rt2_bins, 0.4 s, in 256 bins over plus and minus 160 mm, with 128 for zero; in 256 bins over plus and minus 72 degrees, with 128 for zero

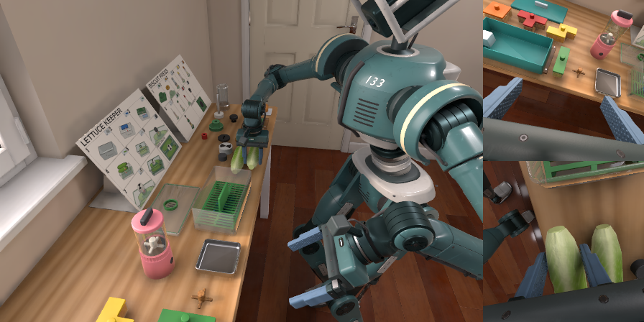R 346 -236 74, -1 0 -100, 92 -40 -1, 45. L 435 377 252, 72 -27 -64, -33 -94 2, 110. Base. Camera 616 717 761, -19 -80 -57, -97 24 -2

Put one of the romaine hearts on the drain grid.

0 141 146 177 129 130 126 158 128 128 128 128 128 128 0 128 128 128
